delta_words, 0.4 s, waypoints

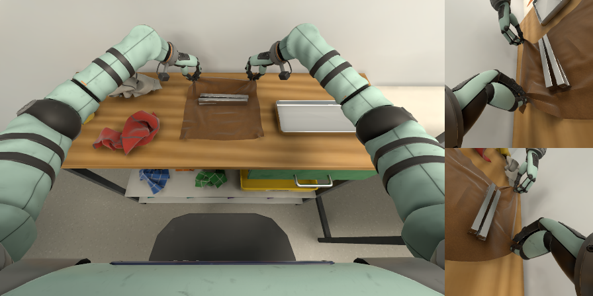R 114 437 522, -2 99 16, -89 -9 45, 0, tips 14 35 103, 18 47 105, 4 48 104. L -106 438 520, 2 99 16, -88 9 -47, 0, tips 14 -37 102, 18 -48 105, 3 -46 103. Base. Head 0 55. Camera 1355, 0 88 47, 100 0 0

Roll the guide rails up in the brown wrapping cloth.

R up 7 near 25 tipaway 5 ccw 6 tipright 1t500508497i499493497m499498499 L up 7 near 25 tipaway 5 cw 6 tipleft 1t500494498i499507498m500501499 B500500500 E499500
